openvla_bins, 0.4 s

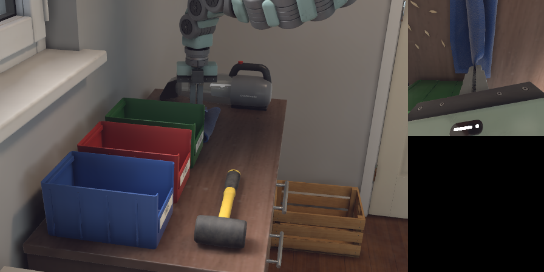R -24 -69 1560, -3 91 40, 100 -1 8, 4. Camera 1479, 3 -92 -40

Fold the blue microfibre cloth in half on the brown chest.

111 151 134 128 128 129 65
